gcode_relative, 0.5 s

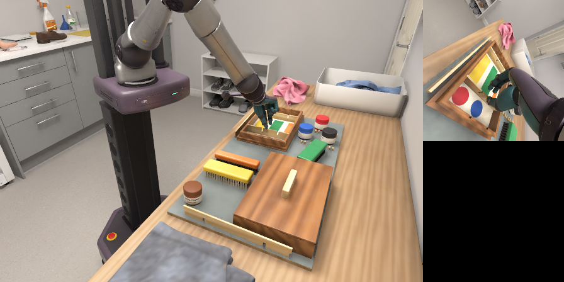R 360 362 871, 29 19 -94, -46 89 3, 14, tips 15 33 124, 24 61 126, 7 61 125, -10 40 66, -21 39 59. Base. Camera 963 -409 1359, -66 55 -51, 64 77 0

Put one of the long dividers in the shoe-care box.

G91 G1 X-27.9 Y5.2 Z2.7 A-3.0 B-1.7 C19.1 S14.1
